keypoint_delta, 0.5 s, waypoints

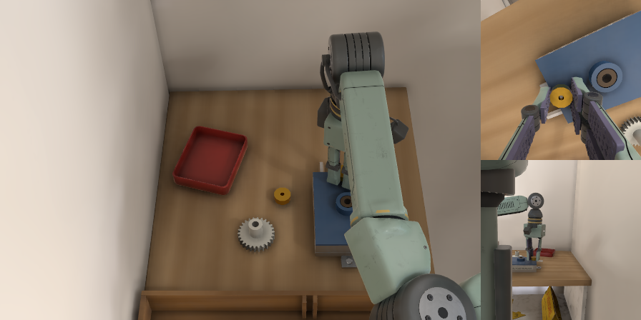R 114 934 719, 0 100 0, -44 0 -90, 25. Camera 992, -5 78 62, 100 6 0

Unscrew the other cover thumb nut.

R500499499469500477530500523
